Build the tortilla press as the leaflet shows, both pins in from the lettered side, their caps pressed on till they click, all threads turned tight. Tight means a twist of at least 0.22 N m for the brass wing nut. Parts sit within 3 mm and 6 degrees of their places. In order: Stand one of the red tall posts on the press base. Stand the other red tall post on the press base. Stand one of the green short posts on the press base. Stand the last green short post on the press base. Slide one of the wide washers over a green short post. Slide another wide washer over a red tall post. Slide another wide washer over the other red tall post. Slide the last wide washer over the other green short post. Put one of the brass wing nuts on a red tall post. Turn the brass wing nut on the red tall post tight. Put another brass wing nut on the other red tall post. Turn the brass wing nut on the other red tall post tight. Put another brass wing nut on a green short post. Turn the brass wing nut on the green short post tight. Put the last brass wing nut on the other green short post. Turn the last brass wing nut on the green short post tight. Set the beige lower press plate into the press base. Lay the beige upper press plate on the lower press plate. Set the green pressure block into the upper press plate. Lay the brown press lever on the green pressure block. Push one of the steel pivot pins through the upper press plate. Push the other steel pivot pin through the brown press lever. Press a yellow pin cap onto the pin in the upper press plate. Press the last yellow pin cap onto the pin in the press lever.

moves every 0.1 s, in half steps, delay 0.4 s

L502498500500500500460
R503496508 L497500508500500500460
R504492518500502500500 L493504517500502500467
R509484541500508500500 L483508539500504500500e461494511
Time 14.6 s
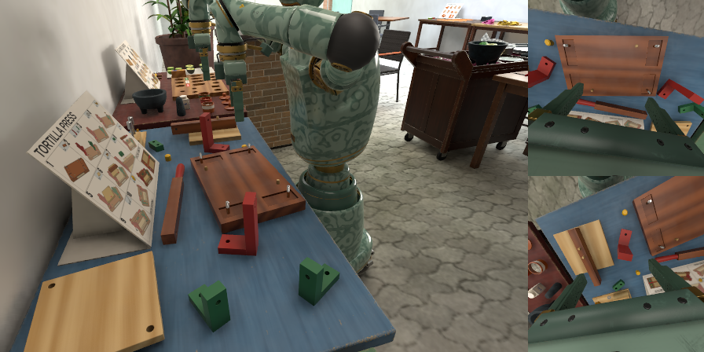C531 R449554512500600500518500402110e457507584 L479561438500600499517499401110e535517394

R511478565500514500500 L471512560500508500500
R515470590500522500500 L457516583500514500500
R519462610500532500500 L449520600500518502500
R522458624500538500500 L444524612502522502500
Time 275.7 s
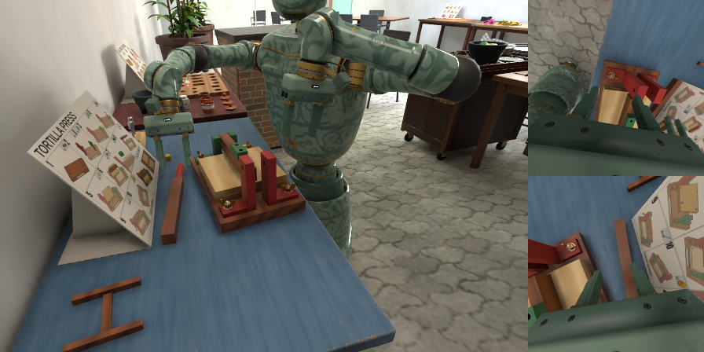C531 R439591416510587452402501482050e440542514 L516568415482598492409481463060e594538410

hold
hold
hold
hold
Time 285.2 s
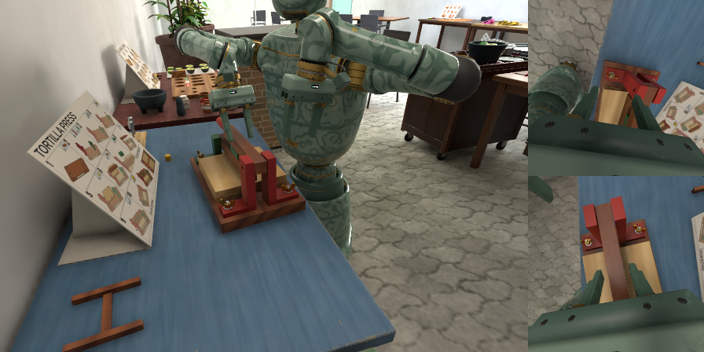C531 R481576435519587455408500460046e435527523 L516568415482598492409481463060e594538410

R455478625519448514500
R453478625517444515500
R453476625517442517500
R452476622514442521500
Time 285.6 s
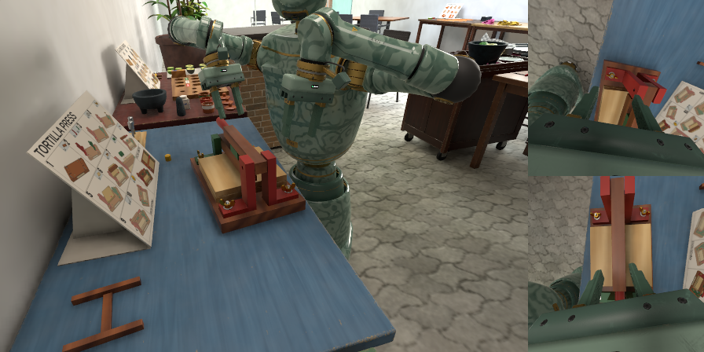C531 R474568456524591466420499441046e426521538 L515568416482598492409481463060e594538410

R452474622512442521500
R452472622510444521500
R450472620508448521500
R450472616506452521500
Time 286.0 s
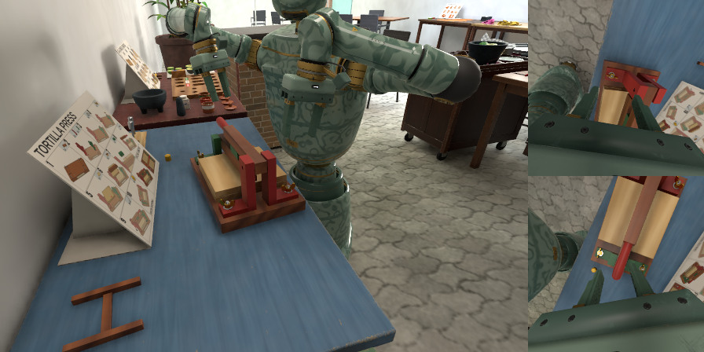C531 R464563481523596485448499415046e421516555 L516568416482598492409481463060e594538410

R452472612504458518500e517488606
R462474599503466514500e518498596
R469478580501476510500e512512575
R477486554501486506500e504518547
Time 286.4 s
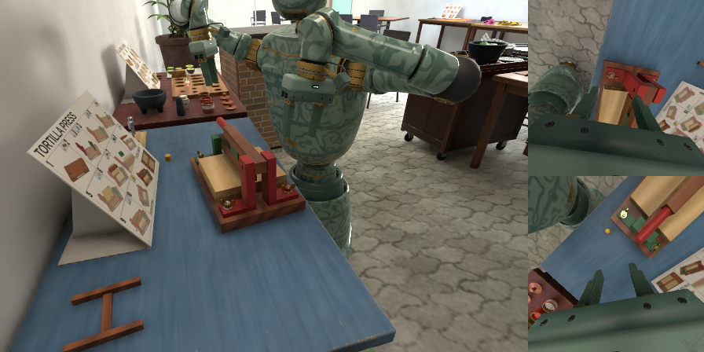C531 R454558506511599497485499401046e421512575 L516568416482598492409481463060e594538410

R485492533502492504500e502514528
R494496518e501506510
R499498506502498502500e500502500
R500500502
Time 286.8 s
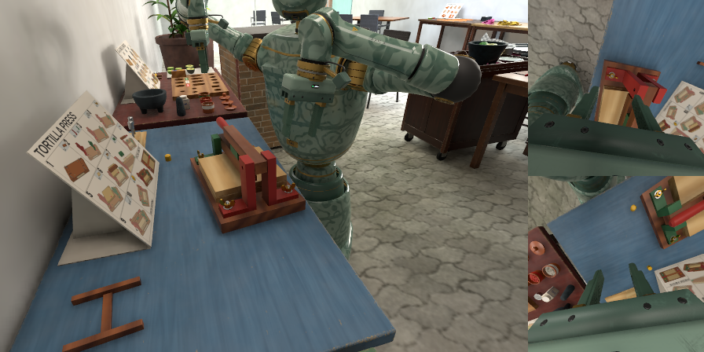C531 R445553526501600499510499401046e424512595 L516568416482598492409481463060e594538410

hold
B499500501
B494500508
B485500520
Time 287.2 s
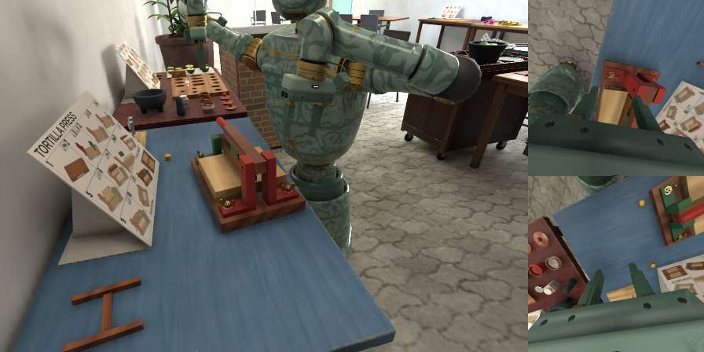C531 R443551531499600499514499401046e424514598 L516568416482598492409481463060e594538410

B474500535
B464500549
B456499560
B449498568
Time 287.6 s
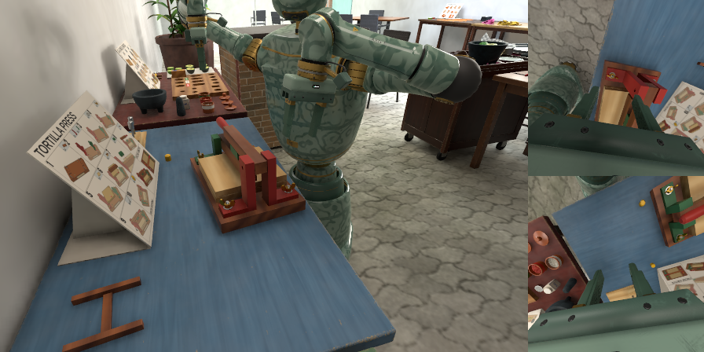C531 R443552530499600500515500401046e424514598 L517568416483598492410481462060e595538411

B445498574
R502498504500500500500 B444498575
B446498573
B450498568
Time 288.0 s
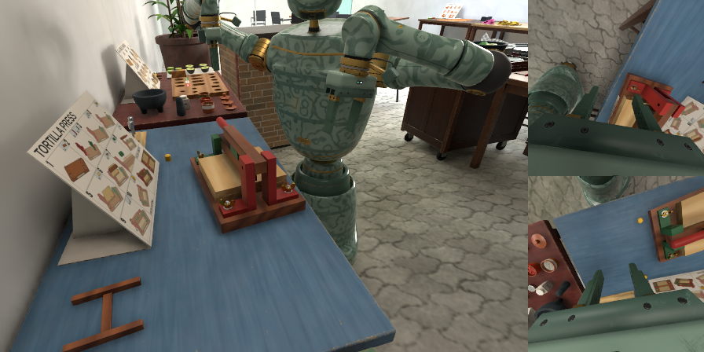C531 R457552526499600500528500404046e429514590 L545568422484598490415481450060e623538428

B456499559
B464500548
B475500534
B486500519
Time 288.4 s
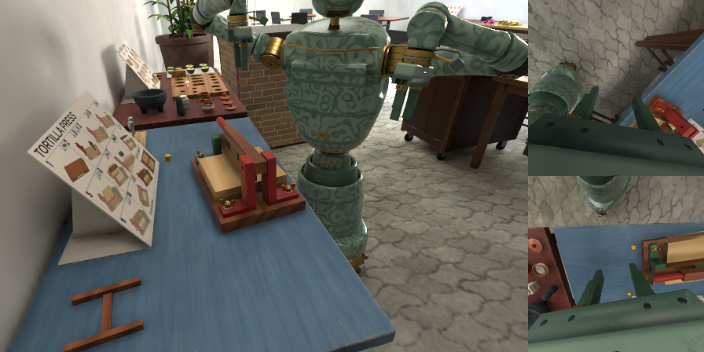C531 R480551523499600500548500412046e438514580 L588568441486598487428481433060e663538463

hold
R498500498
hold
hold
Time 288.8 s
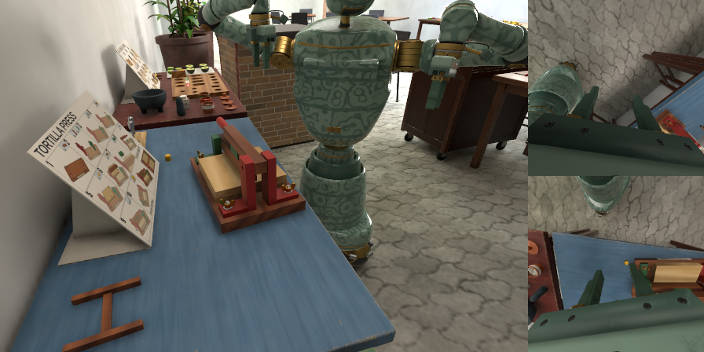C531 R495551524499600499560500420046e446514574 L614568458488598484438480424060e685538490

hold
hold
hold
hold
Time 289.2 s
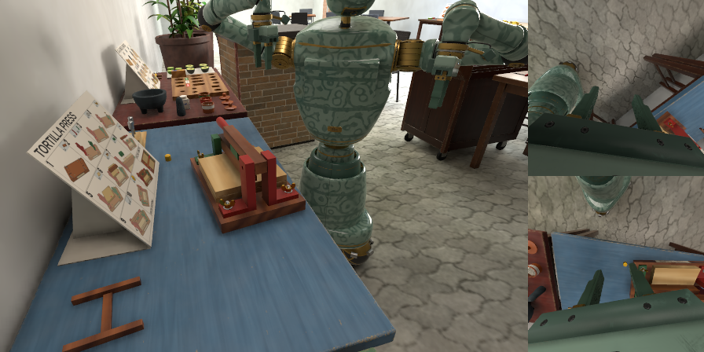C531 R496552524500600500561500421046e446514574 L616568459488598485439481423060e686538493

R490502501500508500488
R476504502498516502500
R458508502498532504500e484526519
R444512503498548506500e482532523
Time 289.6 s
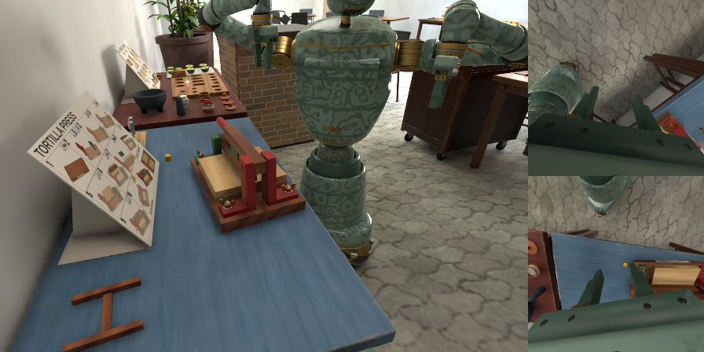C531 R496551524500600499561500421046e446514574 L616568459488598485439481423060e686538493

R430516502498564506500
R423516504497574508500
R425516504499580510500
R429514504501582512500
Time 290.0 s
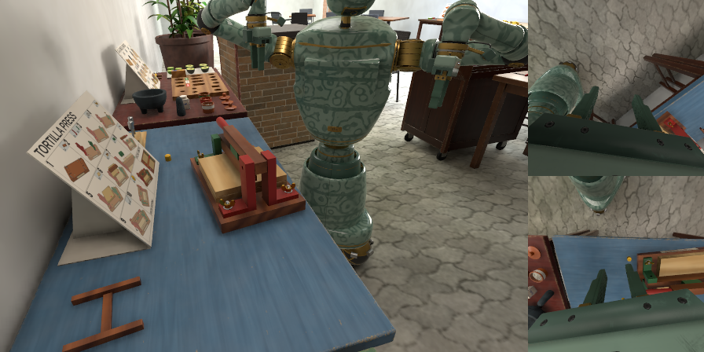C531 R490553524498600499547500411034e445517576 L616568459488598485439481423060e686538493

R435514505503582512500
R437514507503582510500
R439512505503582510500
R443512505503582508500
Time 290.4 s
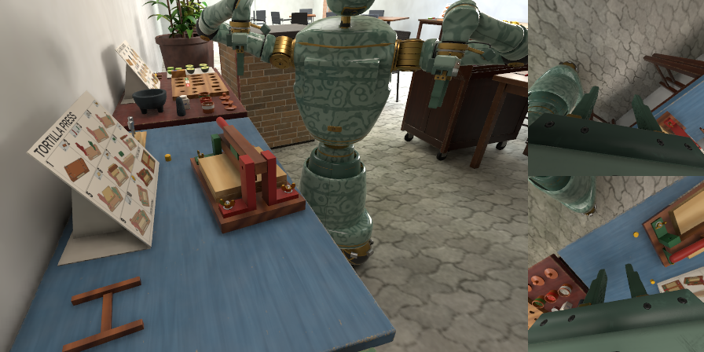C531 R474556525492600500495500400034e442523582 L615568459488598485439481423060e686538493

R447512506505582508500
R449512506507580507500
R449510506509580507500
R451510506510582505500
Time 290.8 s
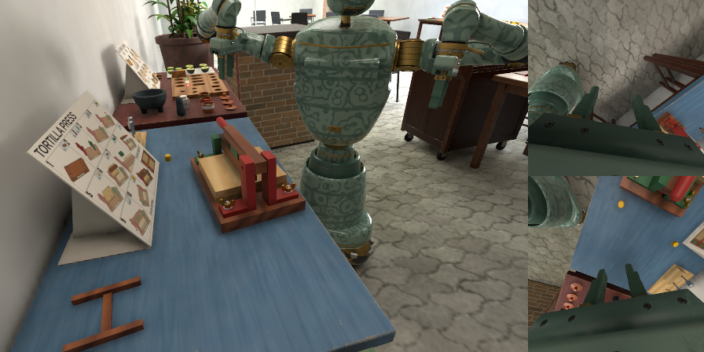C531 R461559525488599508440500420034e441526585 L615568459488598485439481423060e686538493

R453510504508582503500
R455510504508580501500
R455510504510580501500
R458510502510580499500e501500494
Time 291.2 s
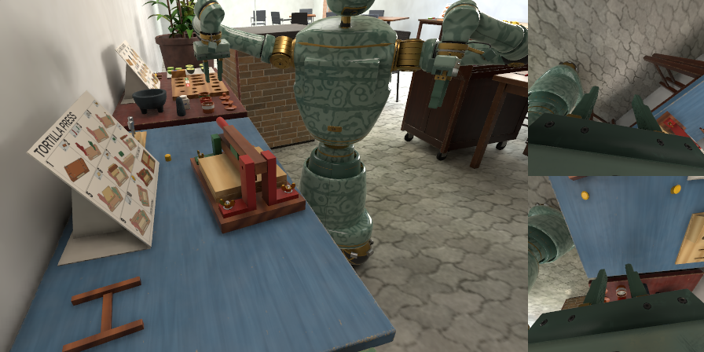C531 R451562526493598520405500467034e441527584 L616568459488598485439481423060e686538493

R458510502508580499500e500500498
R458510500506578497500
R458510500506580495500
R458512498506580495500
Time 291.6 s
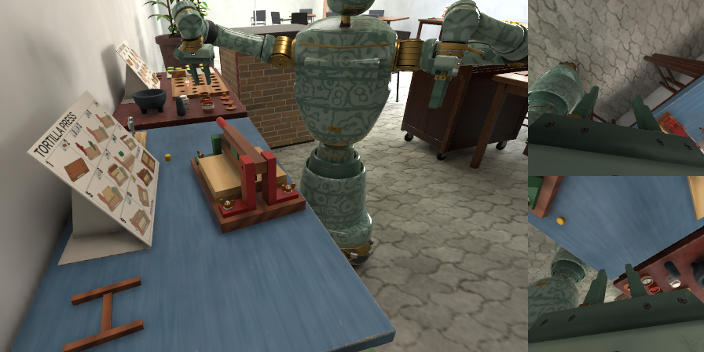C531 R441564527507596526404500526034e440528583 L615568459488598485439481423060e686538493

R458510496504580494500e496518502
R456510496503580492500
R454510496503580492500
R452510496501580490500
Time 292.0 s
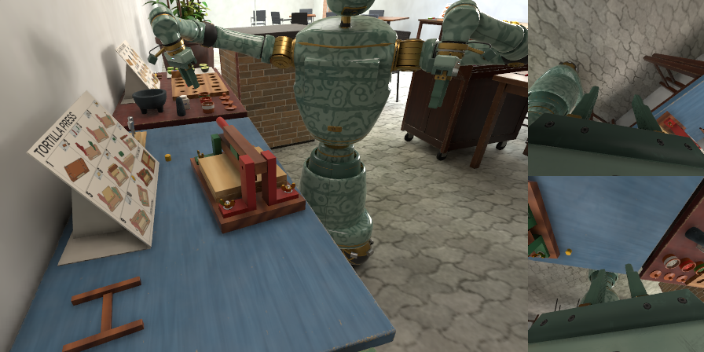C531 R432566527526594522435501576034e440530582 L616568459488598485439481423060e686538493

R450510494499580492500
R448512494499580492500
R446512493499580492500
R443512491497580492500
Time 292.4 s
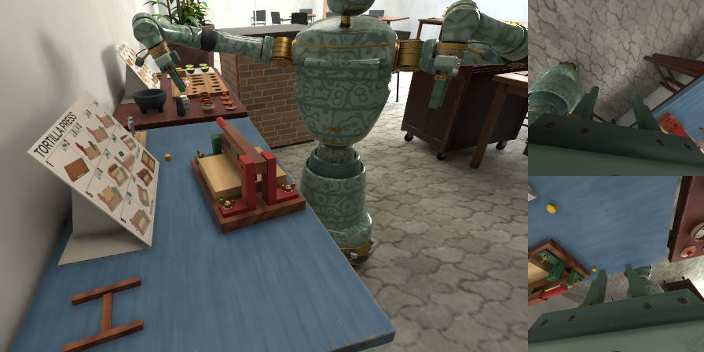C531 R423568525540592504487501599034e439534582 L615568459488598485439481423060e686538493

R438512493495582494500
R434512494493582493500
R430512496492582495500
R424512496492580497500
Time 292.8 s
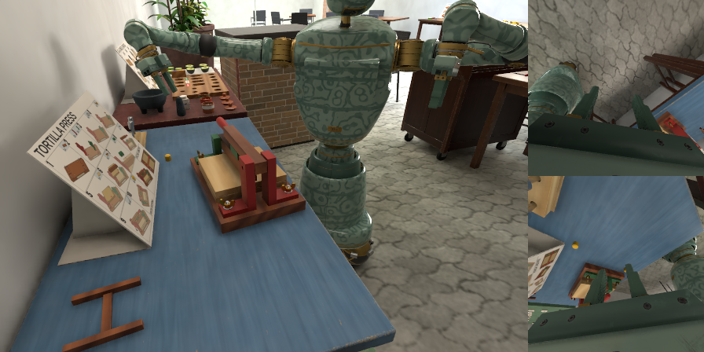C531 R412571524542589479544501590034e438540585 L615568459488598485439481423060e686538493

R418514495490580499500
R412516497490578499500
R416518497492566499500
R426522494494550501500
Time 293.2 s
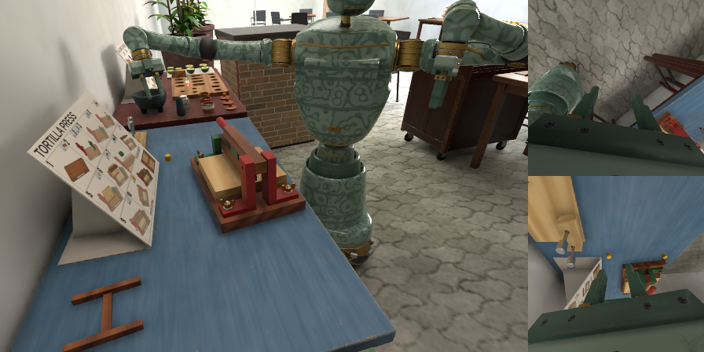C531 R397574522526585454587500549034e438544591 L615568459488598485439481423060e686538493

R455524488496528504500
R483522487500510502500
R497512490500502502500
R500504496500500502500
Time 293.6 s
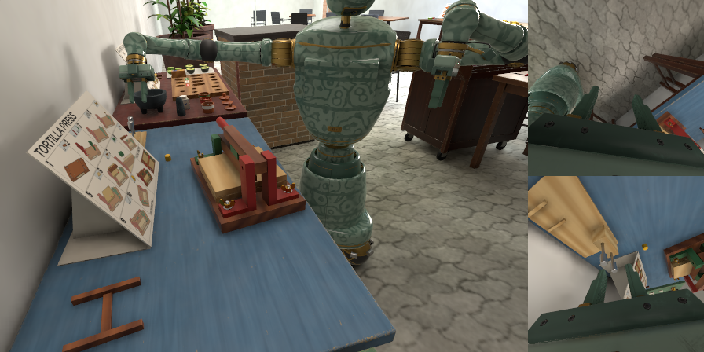C531 R380577521501582442600499500034e438546594 L615568459488598485439481423060e686538493

hold
hold
R500498500
hold
